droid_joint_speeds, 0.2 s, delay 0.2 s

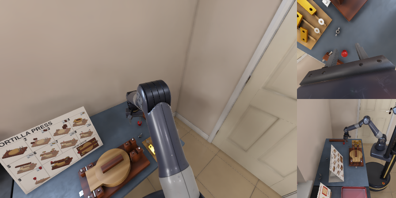R joints -9 51 69 0 61 15, 593 85 920, -1 0 -100, 11 99 0, 56. Torso joints 527. Base. Camera 25 133 1566, 76 -20 -61, -25 -97 0

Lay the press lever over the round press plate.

[0.33, 0.36, -0.54, 0.00, 0.17, -1.05, 0.46, 0.000, 0.000, 0.000, 0.00]
